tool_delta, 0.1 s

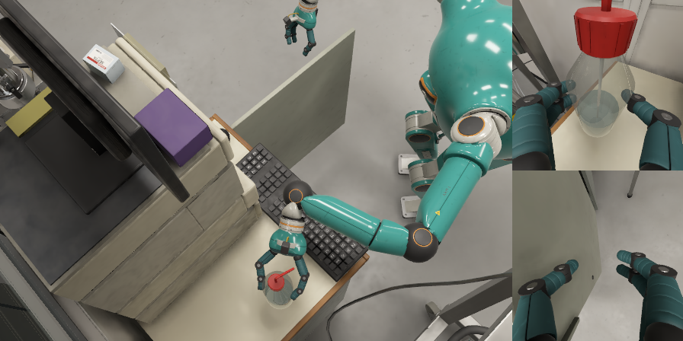R -17 1573 1040, -21 92 -34, -59 15 79, 55, tips 0 -37 145, 12 36 146, -12 36 146. L -82 1343 197, -23 39 -89, -97 1 26, 66, tips 0 44 145, 12 -39 146, -12 -39 146. Camera 2378, -10 93 35, 99 10 0

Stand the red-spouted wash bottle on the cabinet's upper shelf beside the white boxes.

R500500500500500500499t500500500i500500500m500500500 L491491474499500500485t500482497i500514498m500515498
